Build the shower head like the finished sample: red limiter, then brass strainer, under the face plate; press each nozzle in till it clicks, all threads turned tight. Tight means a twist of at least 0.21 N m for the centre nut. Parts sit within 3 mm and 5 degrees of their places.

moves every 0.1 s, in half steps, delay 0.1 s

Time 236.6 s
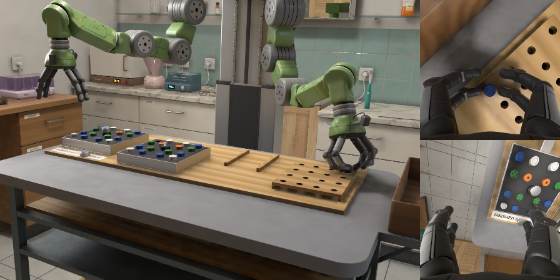C514 R385556605500600500597500477126t518426647i518574647m482574647r482426647e438514656 L599589529512593464405500469028t518522631i518478631m482478631r482522631e574550624

Lt500498500i500503500m500503500r500497500
L499502502t500496500i500505500m500505500r500495500
L499506502t500496500i500505500m500505500r500495500
Lt500496500i500505500m500505500r500495500
Li500504500m500501500r500496500
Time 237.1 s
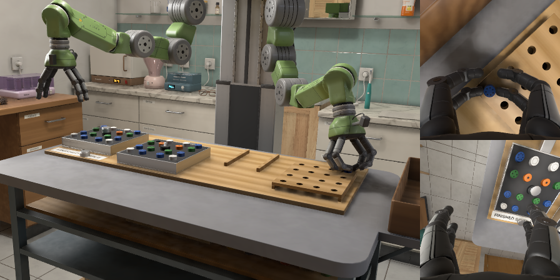C514 R385556605500600500597500477126t518426647i518574647m482574647r482426647e438514656 L599590529512593464405500469019t518518631i518483631m482482631r482517630e574550624

Lt500497500m500499500r500500501
Lt500502500i500501500m500501500r500499500
Lt500500499i500503498m500505498r500496498
L499500504t500498498i500506497m500508497r500493497
L499478504t500496497i500507496m500510496r500492496
L497446503t500497498
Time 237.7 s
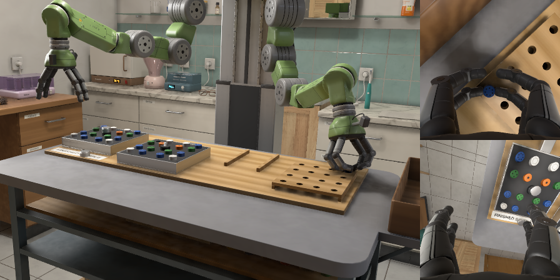C514 R385556605500600500597500477126t518426647i518574647m482574647r482426647e438514656 L599590529512593464405500470010t518515629i518489628m482483630r482515630e574550624

L488416507i500502499
L471406514
L441422528
L415450539
L399478545
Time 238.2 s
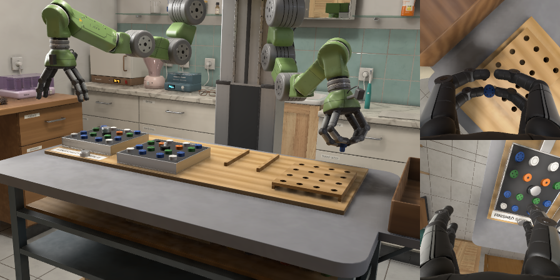C514 R385556605500600500597500477126t518426647i518574647m482574647r482426647e438514656 L590570533512592464405500470005t518513628i518492627m482483630r482515630e571545625

L394492546
L394500546
L394500547
L394500547
L394500547
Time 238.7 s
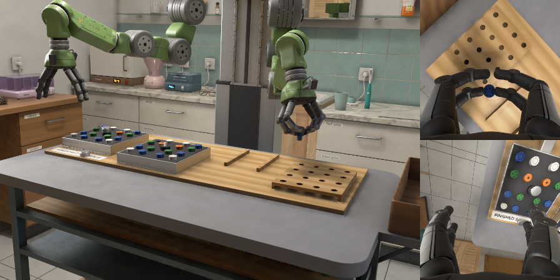C514 R384556605500600500597500477126t518426647i518574647m482574647r482426647e438514656 L562568544512592464405501469005t518513628i518492627m482483630r482515630e565546635

L394502547
L394500546
L396500546
L394500546
L394500546
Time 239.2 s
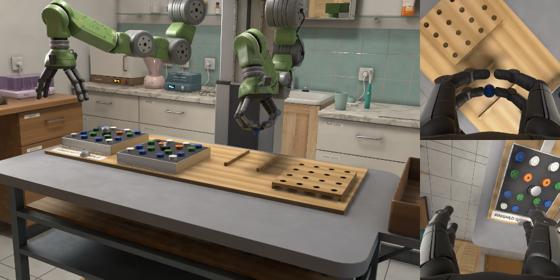C514 R384556605500600500597500477126t518426647i518574647m482574647r482426647e438514656 L537569555513592464405501469005t518513628i518492627m482483630r482515630e561546638

L396500546
L396500546
L396500546
L396498546
L396498546
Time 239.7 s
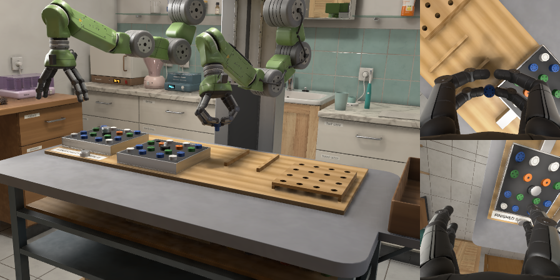C514 R384556605500600500597500477126t518426647i518574647m482574647r482426647e438514656 L506569568513592464405501469005t518513628i518492627m482483630r482515630e550543636

L396498546
L397500544
L397502544
L401504543
L418524538
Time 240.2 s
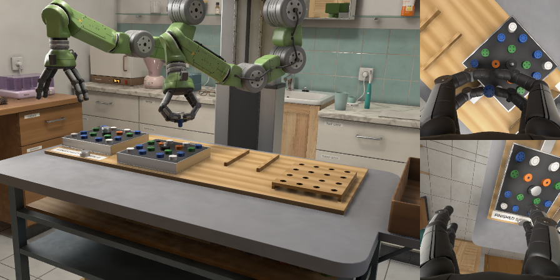C514 R384556605500600500597500477126t518426647i518574647m482574647r482426647e438514656 L478569579513592464405501469005t518513628i518492627m482483630r482516630e533538634

L438546527
L466558515
L490554505
L502534501
hold
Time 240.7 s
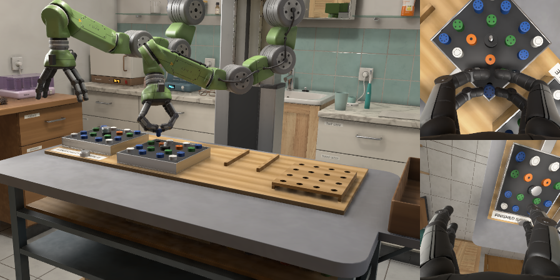C514 R384556605500600500597500477126t518426647i518574647m482574647r482426647e438514656 L466581584513592464405501469005t518513628i518492627m482483630r482516630e528542634

hold
hold
L502502499
L502506499
L504506499
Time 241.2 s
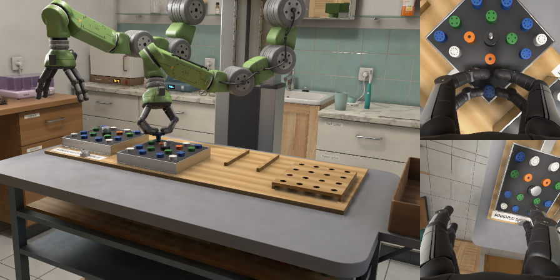C514 R384556605500600500597500477126t518426647i518574647m482574647r482426647e438514656 L466582584512593464405500469005t518513628i518492627m482483630r482515630e528543634

L504506501m500508497
L504504501t500502501i500497501m500505498r500496498
L502502501t500506502i500491503m500499500r500501500
Lt500508503i500487504m500496501r500505501
Lm500495501r500506501
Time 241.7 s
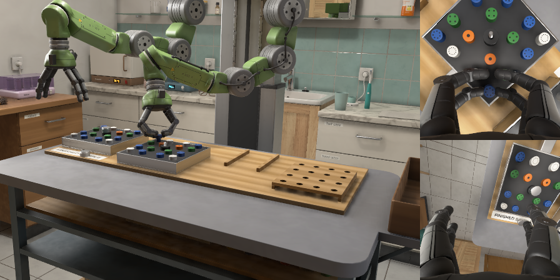C514 R384556605500600500597500477126t518426647i518574647m482574647r482426647e438514656 L466583584512593464405500469014t518517629i518487629m482482630r482517630e528544634

hold
Lm500498500
Lr500501500
hold
L504496501t500495500i500503500m500503500r500497500
L504482501t500494500i500505500m500505500r500495500
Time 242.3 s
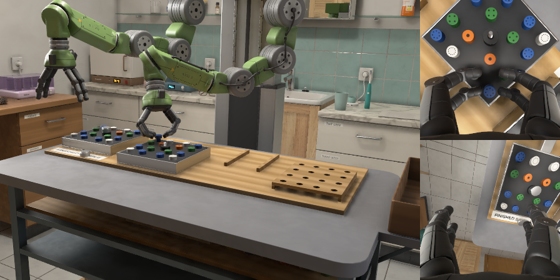C514 R384556605500600500597500477126t518426647i518574647m482574647r482426647e438514656 L466583584512593464405500469025t518520631i518479631m482479631r482521631e528544634

L504470501i500505500m500505500r500495500
L502476501t500497500i500505500m500505500r500495500
Lt500498500i500505500m500505500r500495500
Lt500498500i500505500m500505500r500495500
L504500501t500497500i500505500m500505500r500495500
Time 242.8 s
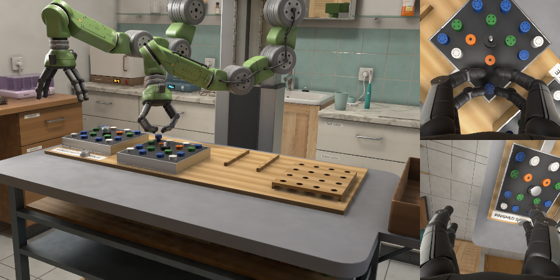C514 R384556605500600500597500477126t518426647i518574647m482574647r482426647e438514656 L466579584512593464405500470011t518514631i518487631m482486631r482514631e528542634

L504510501t500496500m500504500r500496500
L504520501t500496500
L504526499t500497497i500507496m500506496r500493496
L506528500t500492494i500513491m500514492r500486492
L509530498t500500501i500499500m500499501r500501501
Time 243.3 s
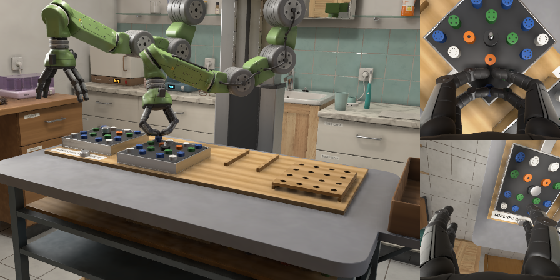C514 R384556605500600500597500477126t518426647i518574647m482574647r482426647e438514656 L466583584512593464405500469000t518508628i518495628m482494627r482506627e528544634

L509530498t500501502i500495503m500496504r500504504
L509528498r500505505
Lm500495506r500506506
Lm500494506r500507506
Lm500493507r500508507
Lm500492508r500509508
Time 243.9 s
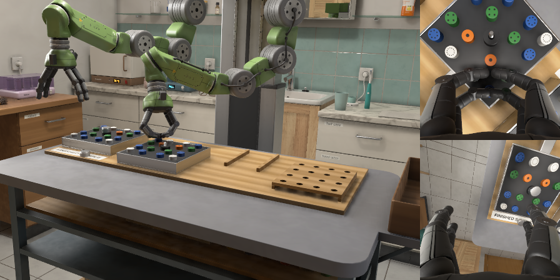C514 R385556605500600500597500477126t518426647i518574647m482574647r482426647e438514656 L466585583510593464405499470002t518509630i518491630m482494626r482506627e529544634

L508522502499500498500m500491509r500511509
Lm500490509
Lm500489509r500513509
Lm500488510r500513510
Lm500487510r500514510
Lm500487510r500515510
Lm500486510
Lm500486510r500515509
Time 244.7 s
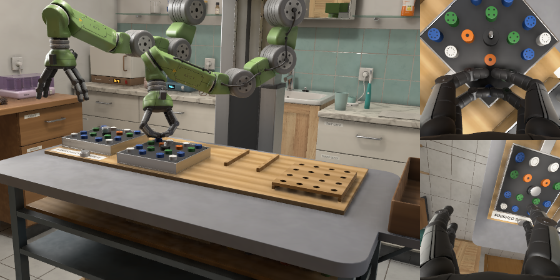C514 R385556606500600500597500477126t518426647i518574647m482574647r482426647e438514656 L466584584510593464405498470002t518509630i518491630m482493629r482507629e529544634

R503500497t500503500i500497500m500497500r500503500 L508522500m500485510r500516509
R513508483500502500500t500508500i500492500m500492500r500508500 L506502502m500485511r500516510
R527518466500504500500t500512500i500488500m500488500r500512500 L505476504
R541528448500508500500t500510500i500489500m500489500r500511500 L514444496m500487507
R553534435499510502500t500508500i500489500m500489500r500511500 L527422485m500497500r500498498
R561538430499510502500t500506500i500489500m500489500r500511500 L558440467m500508494r500490493
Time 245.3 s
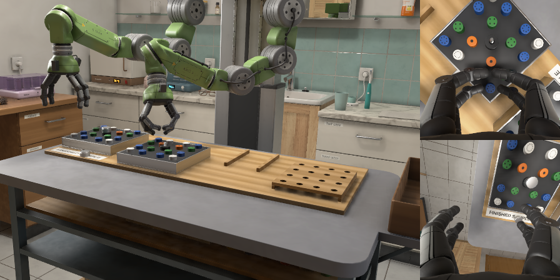C514 R392562595500600500596500472103t518440647i518559647m482559647r482441647e441518651 L468574582511593464405500470003t518509630i518491630m482479639r482521638e529540634

R561540430500510500500t500505500i500489500m500489500r500511500 L585474453m500510493r500489493
R559540428498510499500t500506500i500489500m500489500r500511500e507510475 L598492444m500508494e551518490
R557542427498510499500t500507499i500489495m500489495r500511495 L597494441r500496498
R551550436498510501500t500508500i500489491m500489491r500511491 L595494441
R543556446498510501500t500509499i500488485m500488485r500512485 L595496441
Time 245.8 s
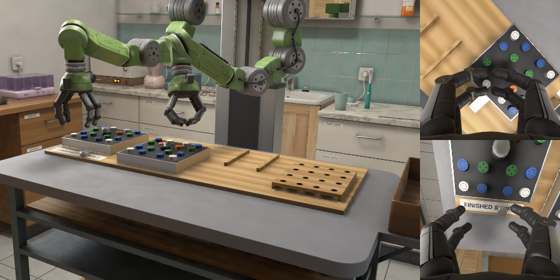C514 R406573576500600501593500464073t518451647i518540643m482540643r482460643e447522641 L492570568511593464405499470002t518509630i518491630m482490631r482510631e542543632

R531566466t500509495i500489488m500489488r500511488 L596496443
R518570480t500509492i500489493m500489493r500511493 L598494444
R508564494t500509489i500490498m500490498r500510498 L596492445
R502548501t500511488i500494499m500494499r500506499 L594494443
R499526502t500510492i500494499m500494499r500506499 L594496443
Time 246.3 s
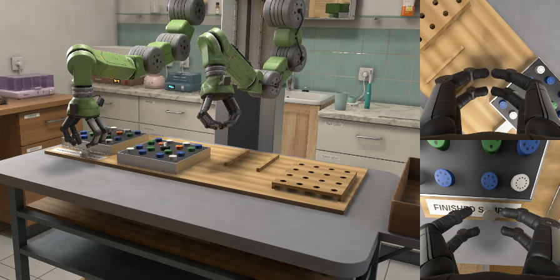C514 R411590571500600500592500461041t518467634i518524631m482524631r482476631e448528638 L517569553511593464405499470002t518509630i518491630m482490631r482509631e552545630

Rt500508497 L594494443
Rt500506499i500497500m500497500r500503500 L596494443
Rt500505500 L596494443
L594494445
Rt500504499i500497499m500497499r500503499 L594494445
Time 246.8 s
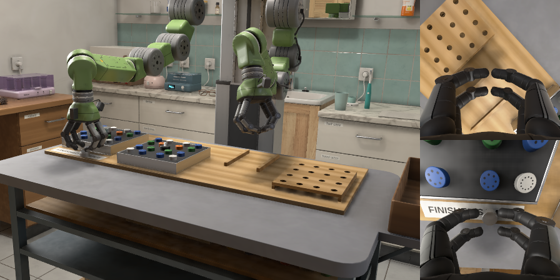C514 R411591571500600500592500461027t518477631i518520631m482520631r482480631e448529639 L542568537511593464405499470002t518509630i518491630m482490631r482509631e558544625

Rt500502500i500499500m500499500r500501500 L594492445
Rt500502499i500497499m500497499r500503499 L591494448
Rt500501500i500501500m500501500r500499500 L573494457
L553496470
Ri500502501m500502501r500498501 L527498487
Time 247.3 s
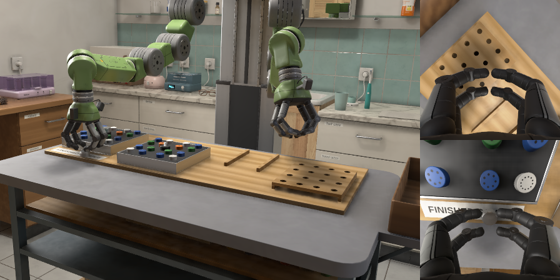C514 R411591571500600500592500461023t518480630i518519630m482519630r482481630e448529639 L563567525511593465405500470002t518509630i518491630m482490631r482509631e564542616

L509496498
hold
hold
hold
hold
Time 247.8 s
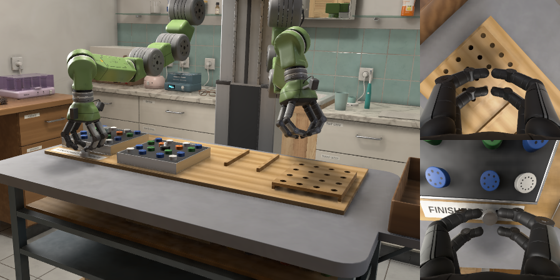C514 R411591571500600500592500461024t518480630i518520631m482520631r482480631e448529639 L564567524511593464405500470002t518509630i518491630m482490631r482509631e564542616

R501498502 L498500501
R501498504 L497500503
hold
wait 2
R501508502 L499498502
R500518500
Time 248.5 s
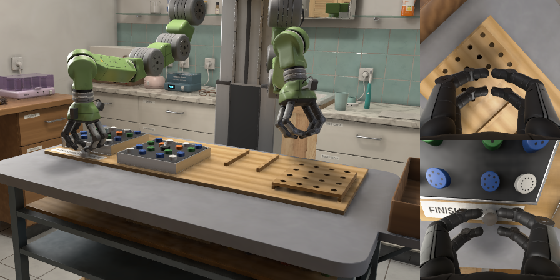C514 R411591571500600500592500461024t518480630i518520631m482520631r482480631e449529639 L564567524511593464405500470002t518509630i518491630m482490631r482509631e564542616

R499522502
R499518502
R501514502
R501508502
hold
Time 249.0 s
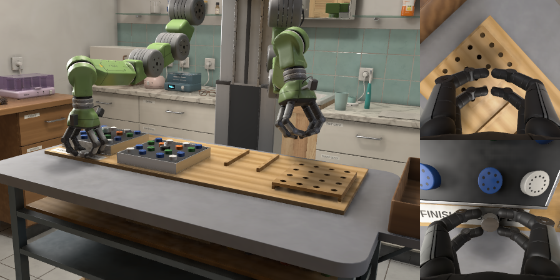C514 R411596571500600500592500461024t518480630i518520631m482520631r482480631e448530639 L563567524511593464405500470002t518509630i518491630m482490631r482509631e564542616

hold
hold
Rt500503500i500497500m500497500r500503500
Rt500505500i500495500m500495500r500505500
Rt500505500m500495500r500505500
Ri500495500m500495500r500505500
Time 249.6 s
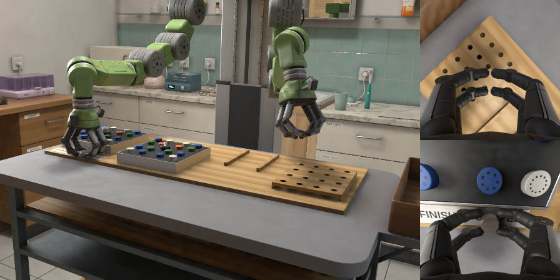C514 R411596571500600500592500461017t518484630i518517631m482517631r482483631e448530639 L564567524511593464405500470002t518509630i518491630m482490631r482509631e564542616

Rt500502500i500495500m500495500r500505500
Rt500502500i500495500m500495500r500505500
Rt500503500i500495500m500496500r500505500
Rt500503500i500497500r500503500
Rt500500499i500499499m500498499r500502499
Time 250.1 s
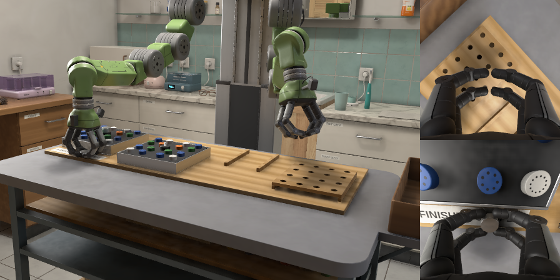C514 R411596571500600500592500461007t518488630i518511631m482512631r482489631e448530639 L564567524511593464405500470002t518509630i518491630m482490631r482509631e564542616

R501496504t500502497i500494496m500493496r500506496
R501476504t500505496i500490493m500489493r500510493
R499450502t500506497i500489494m500489494r500512493
R504420501
R512404502r500511494
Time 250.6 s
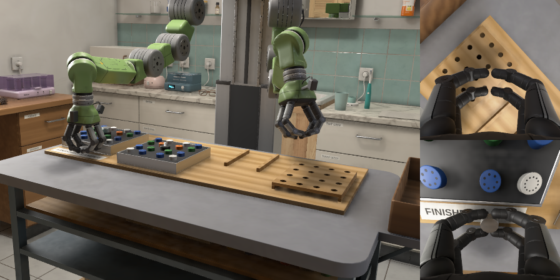C514 R411590571500600500592500461004t518490629i518510630m482507628r482490630e449528639 L563567524511593464405500470002t518509630i518491630m482490631r482509631e564542616

R527412500500494500500
R540434498502486499500t500504497
R549460498502474499500
R551480497500466500500
R562494496500464500500
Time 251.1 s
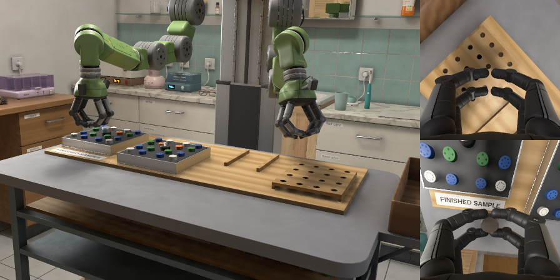C514 R420573570500600500597500474004t519490629i518510630m482506628r482490630e454524639 L564567524511593464405500469002t518509630i518491630m482490631r482509631e564542616

R570496496500464500500
R573498495500464500500
R572498497501464498500
R573498495501464498500
R573500495500464500500
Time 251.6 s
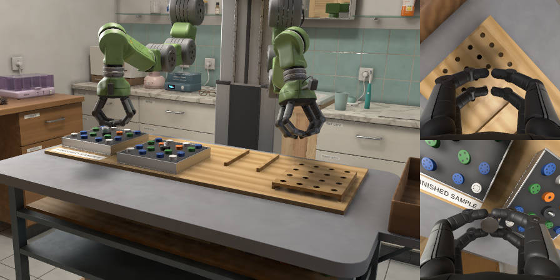C514 R438572568500600500600500507004t519490629i518510630m482506628r482490630e463525641 L564567524511593464405500470002t518509630i518491630m482490631r482509631e564542616

R572498497500464500500
R572498497500464500500
R572498497500464500500
R573498495500464500500
R570500496501464498500
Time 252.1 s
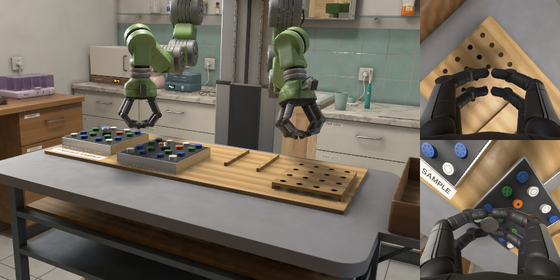C514 R457572567499600500592501539004t519490629i518510630m482506628r482490630e472526641 L564567524511593464405500470002t518509630i518491630m482490631r482509631e564542616

R564502496501464498500
R552514499501470498500
R540526499500480500500
R523538501498490499500
R510540501
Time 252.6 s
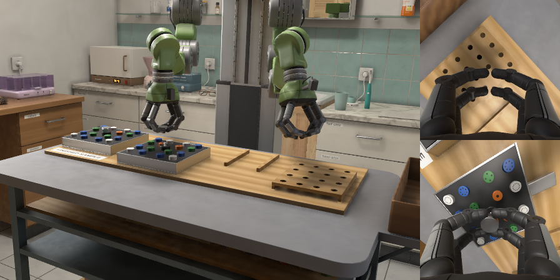C514 R472576565500600500579500562004t519490629i518510630m482506628r482490630e477528641 L564567524511593464405500470002t518509630i518491630m482490631r482509631e564542616

R501526502
R499508502500500500500
hold
hold
hold
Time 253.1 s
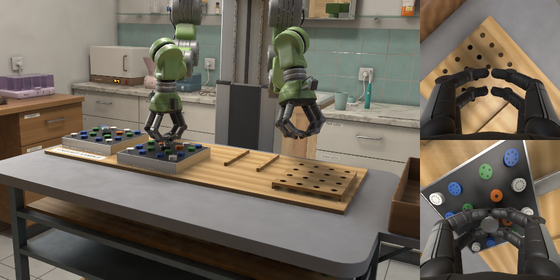C514 R472581565500600500578500562004t519490629i518510630m482506628r482490630e477530642 L564567524511593464405500470002t518509630i518491630m482490631r482509631e564542616

R499498504
R497500503
R495502503
R496504501
R498506501
R499506504
R499508504
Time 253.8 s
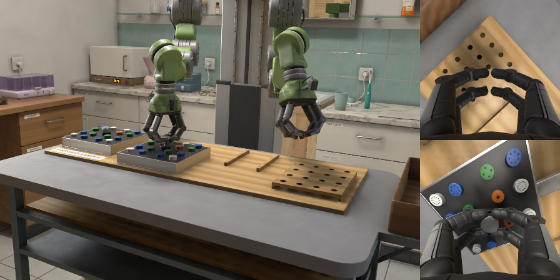C514 R472583565500600500578500562004t519490629i518510630m482506628r482490630e477531642 L564567524511593464405500470002t518509630i518491630m482490631r482509631e564542616

hold
R499506504
hold
Rt500506498i500488494m500492496r500512494
hold
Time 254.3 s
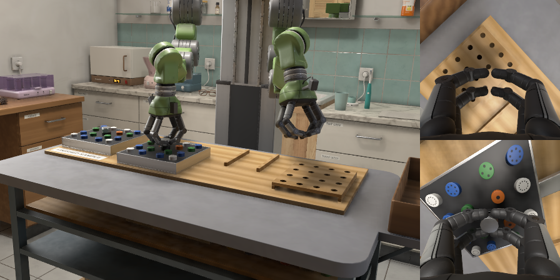C514 R472584565500600500578500562002t519491628i518509630m482506628r482491629e477531642 L564567524511593464405500469002t518509630i518491630m482490631r482509631e564542616

R496496505500522500500t500505498i500489494m500493496r500511494
R496496505500560500500t500504498i500491495m500495497r500509495
R496498505498590499500t500503499i500494496m500497498r500507496
R496498505498602499500t500501499i500495497m500498499r500505497
R496498505500602500500t500501500i500496498m500499500r500504498
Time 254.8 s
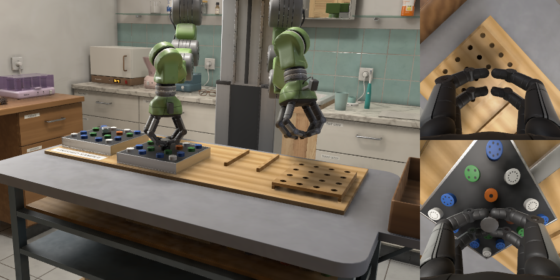C514 R472584565500600500598500521001t519492629i518509630m482506629r482491630e477534641 L564567524511593464405500469002t518509630i518491630m482490631r482509631e564542616

R498498506500602500500t500500501i500497499m500500501r500503499
R498498506500602500500i500498499r500502499
R498498506500602500500m500501500r500501499
R498498506500602500500
R498498506498602499500t500499500i500499499
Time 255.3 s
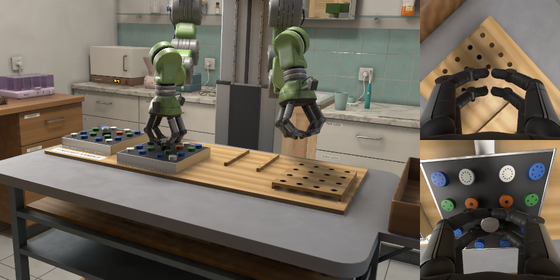C514 R472584565500600500576500435002t519491630i518509631m482508630r482492630e477537641 L564567524511593464405500470002t518509630i518491630m482490631r482509631e564542616

R499498504498602499500
R499498504500604500500m500499500
R499498504500602500500
R499498504498602499500
R499498504498582499500i500500499m500500499r500499500
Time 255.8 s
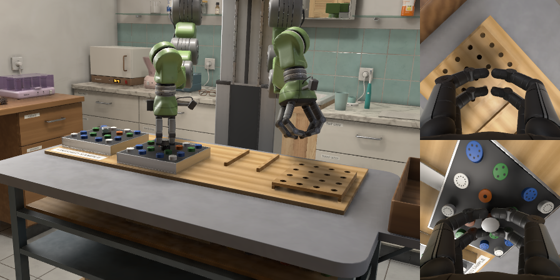C514 R472584565500600500494500400003t519490630i518509631m482509630r482492630e477540640 L564567524511593464405500470002t518509630i518491630m482490631r482509631e564542616

R499498504500548500500t500496500i500504500m500504500r500495500
R499498504500520500500t500492501i500508500m500508501r500491501
Rt500492500i500508500m500508500r500491500
Ri500507500m500506500r500494500
Rr500497500
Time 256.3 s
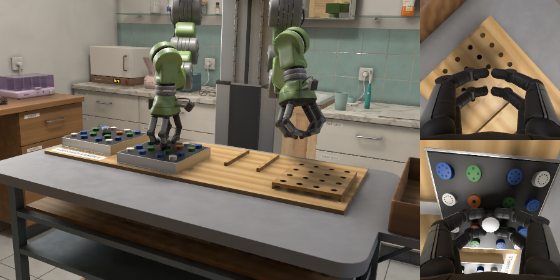C514 R472584565500600500463500407018t519482631i518517630m482516630r482484630e477540640 L564567524511593464405500470002t518509630i518491630m482490631r482509631e564542616

Ri500501500
R499498502
R500498500
R500498500500478500500
R502498501500436500500
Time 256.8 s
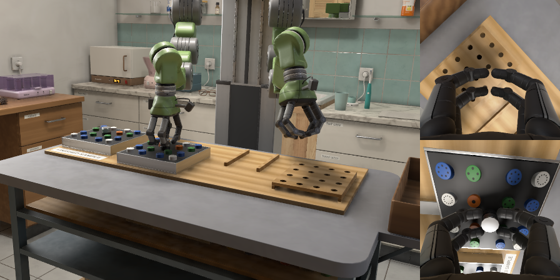C514 R472584565500600500465500406022t519481630i518519630m482519630r482482630e477540640 L564567524511593464405500470002t518509630i518491630m482490631r482509631e564542616

R501498502500406500500
R499498502500396500500
R499500504500394500500e498482501 Le499502498
R499498504500394500500
R499498504500394500500
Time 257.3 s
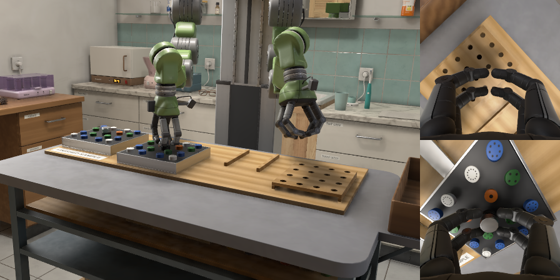C514 R472584565500600500548500412021t519481630i518519630m482519630r482482630e477538640 L564567524511593464405500469002t518509630i518491630m482490631r482509631e564543616

R499500502500394500500
R499498502500394500500
R499498504500394500500
R499498504500394500500
R499498502500394500500
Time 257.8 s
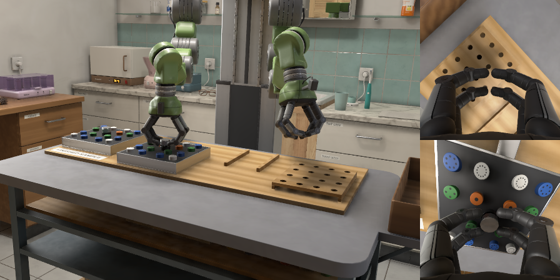C514 R472584565500600500600500499021t519481630i518519630m482519630r482482630e477534641 L564567524511593464405500470002t518509630i518491630m482490631r482509631e564543616

R499498502500396500500
R499498502500396500500
R499498504500394500500
R499498504500394500500
R499498502500394500500
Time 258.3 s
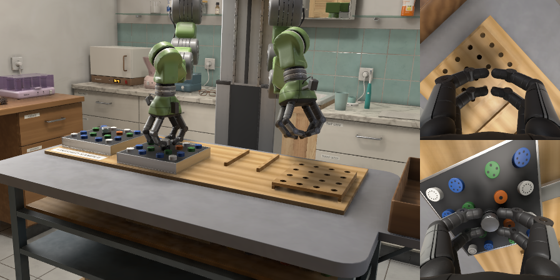C514 R472584565500600500558500582021t519481630i518519630m482519630r482482630e477531641 L564567524511593464405500470002t518509630i518491630m482490631r482509631e564543616

R499498502500394500500
R499498504498394499500
R499498504498394499500
R499500504500394500500
R499498502500394500500
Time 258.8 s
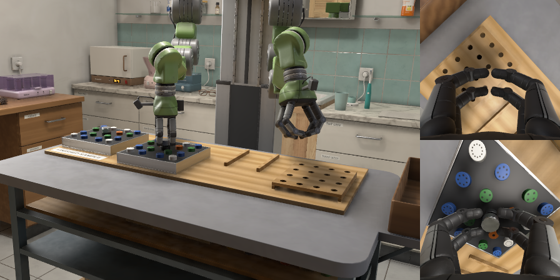C514 R472584565500600500474500597021t519481630i518519630m482519630r482482630e477528642 L564567524511593464405500470002t518509630i518491630m482490631r482509631e564543616

R501498502500394500500
R499498502500394500500
R499500504500396500500t500505500i500495500m500495500r500505500
R499498504498396499500
R499498504498418499500t500505500i500495500m500495500r500505500
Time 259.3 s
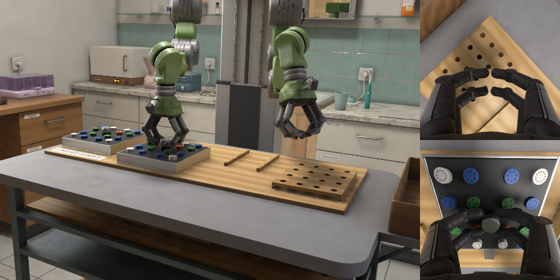C514 R472584565500600500403500525015t519485630i518515631m482515630r482485630e477524642 L564567524511593464405500470002t518509630i518491630m482490631r482509631e564543616

R499498502500458500500t500503500i500495500m500495500r500505500
R499498502t500502500i500495500m500495500r500504500
Rt500503500m500499500
Rt500499500i500499499m500498499r500501499
Rt500501499i500496498m500495497r500504498
R499498502500524500500t500503497i500493495m500491495r500508495
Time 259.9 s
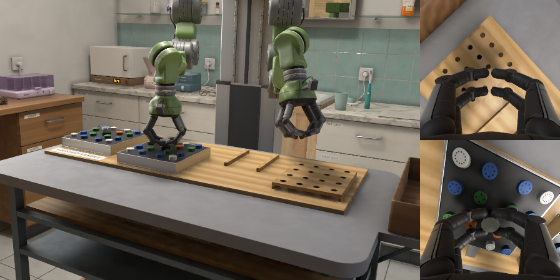C514 R472584565500600500400500507006t519488630i518510630m482512631r482489630e477523642 L564567524511593464405500470002t518509630i518491630m482490631r482509631e564543616

R499498502500566500500
R501498502498598499500t500503498i500492495m500491495r500509495
R501496502498610499500t500503498i500492495m500492495r500510494
R501496502500614500500i500490494m500491495r500511494
R501496502500614500500
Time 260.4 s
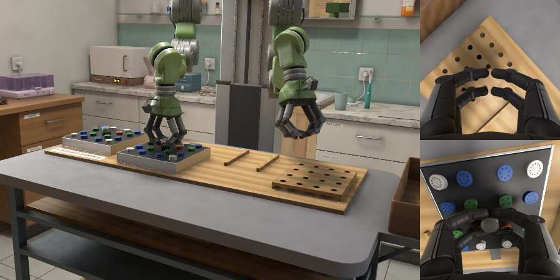C514 R472584565500600500429500570002t519491628i518509629m482509629r482490630e477527642 L563567524511593464405500470002t518509630i518491630m482490631r482509631e564543616

R501496502500612500500
R502496501500612500500
R502496501500612500500i500491494
R502496501500612500500
R500496500500612500500
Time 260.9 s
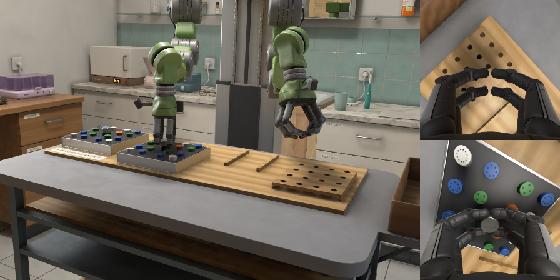C514 R472584565500600500523500597001t519491628i518509629m482508629r482490630e477531642 L563567524511593464405500470002t518509630i518491630m482490631r482509631e564543616

R500496500500612500500
R500496500500612500500
R500496500500612500500
R500496500500612500500
R500496500500612500500
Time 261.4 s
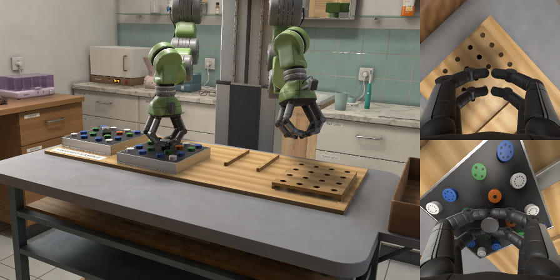C514 R472584565500600500595500532001t519491628i518509629m482508629r482490630e477535641 L564567524511593464405500470002t518509630i518491630m482490631r482509631e564543616

R500496500500612500500
R500496500500612500500
R499496502500612500500r500511494
R499496502500612500500
R499496502500612500500t499505499i500489495m500490495r500512494
